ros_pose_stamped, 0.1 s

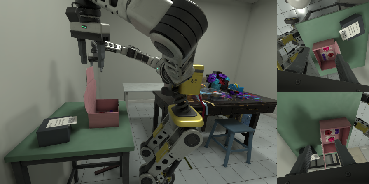R 532 -138 1072, -13 39 -91, -94 -33 0, 52. L 372 324 1150, 7 -20 -98, 96 -27 12, 58. Base. Camera 195 759 1169, 3 -96 -26, -100 -5 4
right_pose: {position: {x: 0.5317, y: -0.1379, z: 1.0716}, orientation: {x: -0.797, y: 0.567, z: 0.171, w: 0.121}}
right_gripper: {position: 0.0522}
left_pose: {position: {x: 0.3721, y: 0.3237, z: 1.1500}, orientation: {x: 0.796, y: 0.597, z: -0.032, w: 0.099}}
left_gripper: {position: 0.0577}
base: {forward: 0.0000, left: 0.0000, turn_left: 0.000}

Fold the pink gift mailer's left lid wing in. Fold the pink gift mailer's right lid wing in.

right_pose: {position: {x: 0.5314, y: -0.1381, z: 1.0717}, orientation: {x: -0.797, y: 0.567, z: 0.170, w: 0.122}}
left_pose: {position: {x: 0.3717, y: 0.3236, z: 1.1502}, orientation: {x: 0.796, y: 0.597, z: -0.031, w: 0.100}}
base: {forward: -0.0484, left: -0.0014, turn_left: 0.064}
